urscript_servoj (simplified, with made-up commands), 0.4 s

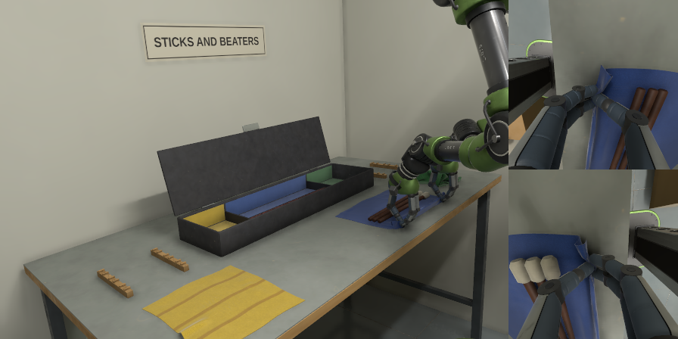R joints -34 -37 118 -29 -50 -132, 262 -146 821, 0 0 -100, -100 1 0, 0, tips 0 -7 145, 12 3 147, -12 4 147. L joints -37 -36 118 -29 -51 -131, 265 136 822, 0 0 -100, 100 0 0, 0, tips 0 7 145, 12 -2 146, -12 -3 147. Torso joints 715. Base. Camera -282 1231 1295, 72 -66 -24, -69 -72 -8
right: servoj([-0.6000, -0.6540, 2.0630, -0.5031, -0.8690, -2.3105])
right: rq_move(255)
right: set_thumb([0.000, -0.007, 0.145])
right: set_index([0.012, 0.003, 0.147])
right: set_middle([-0.012, 0.004, 0.147])
left: servoj([-0.6383, -0.6315, 2.0559, -0.5116, -0.8970, -2.2926])
left: rq_move(255)
left: set_thumb([0.000, 0.007, 0.145])
left: set_index([0.012, -0.002, 0.146])
left: set_middle([-0.012, -0.003, 0.147])
set_torso([0.715])
set_base([0.000, 0.000, 0.0000])

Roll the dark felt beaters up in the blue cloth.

right: servoj([-0.5995, -0.6553, 2.0718, -0.4996, -0.8765, -2.3163])
right: set_thumb([0.000, 0.021, 0.127])
right: set_index([0.012, -0.020, 0.133])
right: set_middle([-0.012, -0.018, 0.134])
left: servoj([-0.6381, -0.6338, 2.0647, -0.5092, -0.9037, -2.2968])
left: set_thumb([0.000, -0.021, 0.127])
left: set_index([0.012, 0.019, 0.133])
left: set_middle([-0.012, 0.021, 0.132])
set_base([0.000, 0.000, -0.0001])
